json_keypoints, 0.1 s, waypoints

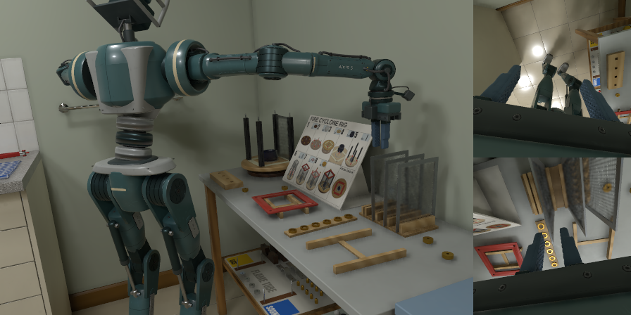R 106 -797 992, 0 1 -100, -69 -72 -1, 25. L 359 266 1166, 0 0 -100, 30 -95 0, 91. Base. Camera -1091 -924 1251, 87 43 -23, 43 -90 -8
{"right": {"points": [105.8, -798.1, 1112.5, 121.4, -781.2, 992.6, 90.4, -813.4, 992.4]}, "left": {"points": [358.4, 265.4, 1285.6, 375.4, 213.0, 1165.5, 342.0, 318.5, 1165.7]}, "base": [0.0, 0.0, 0.000]}

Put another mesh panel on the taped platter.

{"right": {"points": [106.4, -798.4, 1096.6, 121.7, -782.2, 976.6, 90.5, -814.3, 976.6]}, "left": {"points": [358.7, 265.8, 1285.5, 375.5, 213.0, 1165.6, 342.2, 318.5, 1165.4]}, "base": [0.0, 0.1, 0.000]}
